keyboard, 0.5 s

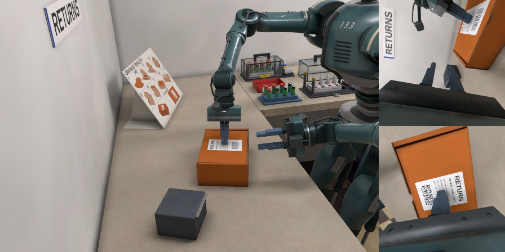R 74 585 1106, -4 98 -21, -99 -1 15, 0. L 173 518 963, -99 11 10, 10 99 -4, 30. Base. Camera 681, -3 43 90, 100 8 0

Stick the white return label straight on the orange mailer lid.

R> d5 r18 s1 L> a2 r6 s20 e2
